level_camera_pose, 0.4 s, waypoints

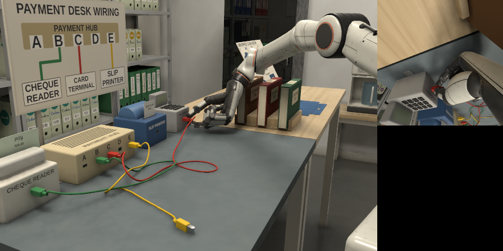R 10 308 1228, -97 20 -12, 22 96 -19, 0, tips 22 64 175, 24 90 178, 9 64 89, -14 61 79, -31 59 72. Base. Camera 1223, 0 27 96, 100 0 0
R503577557403520488522596481000t500500500i500500500m500500500r500500500l500500500 B500500500

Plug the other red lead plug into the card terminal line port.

Rt500495500i499506500l502500500
